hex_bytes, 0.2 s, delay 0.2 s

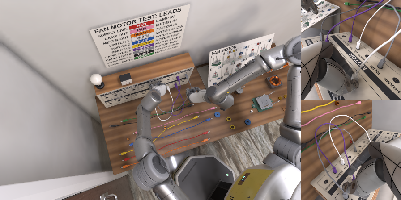R 236 991 408, -1 63 78, -90 32 -28, 9, tips 16 33 135, 17 69 136, 7 47 80, -11 43 71. L 8 1016 442, -43 64 64, -90 -32 -29, 1, tips 16 -38 134, 17 -61 136, 7 -49 68, -11 -46 60. Base. Camera 1187, -1 94 33, 100 1 0

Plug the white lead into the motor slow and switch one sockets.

8928067C38F6843906EA38008008008008008008008008008008008008108047BD800800800F607FD8147FE80B7EE8038008008008008008008037FE7FF
